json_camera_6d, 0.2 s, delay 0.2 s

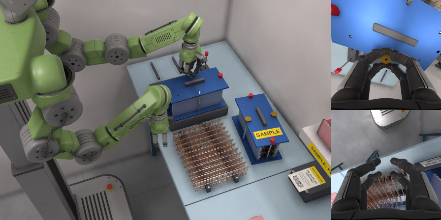R -19 119 1432, 3 66 75, -2 -75 66, 21, tips 18 -18 147, 18 18 146, -18 18 146, -18 -18 147. L 107 -162 1557, 3 65 76, -78 48 -39, 0, tips 19 5 146, 18 -3 146, -18 -4 146, -18 3 146. Base. Camera 1278, -3 -65 -76
{"right": {"position": [-0.019, 0.119, 1.432], "rotation": [-0.999, 0.037, 0.007, -0.023, -0.752, 0.659], "gripper": 0.021, "thumb": [0.018, -0.018, 0.147], "index": [0.018, 0.018, 0.146], "middle": [-0.018, 0.018, 0.146], "ring": [-0.018, -0.018, 0.147]}, "left": {"position": [0.107, -0.162, 1.557], "rotation": [0.621, 0.582, -0.525, -0.784, 0.484, -0.390], "gripper": 0.000, "thumb": [0.019, 0.005, 0.146], "index": [0.018, -0.003, 0.146], "middle": [-0.018, -0.004, 0.146], "ring": [-0.018, 0.003, 0.146]}, "base": [0.000, 0.000, 0.000]}

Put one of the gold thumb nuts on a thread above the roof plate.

{"right": {"position": [-0.019, 0.119, 1.432], "rotation": [-0.999, 0.036, 0.007, -0.023, -0.751, 0.660], "gripper": 0.021, "thumb": [0.018, -0.019, 0.146], "index": [0.018, 0.019, 0.147], "middle": [-0.018, 0.019, 0.147], "ring": [-0.018, -0.019, 0.147]}, "left": {"position": [0.106, -0.161, 1.558], "rotation": [-0.143, 0.753, -0.642, -0.989, -0.093, 0.111], "gripper": 0.000, "thumb": [0.018, -0.007, 0.140], "index": [0.018, 0.014, 0.136], "middle": [-0.018, 0.012, 0.138], "ring": [-0.018, -0.013, 0.137]}, "base": [0.000, 0.000, 0.000]}
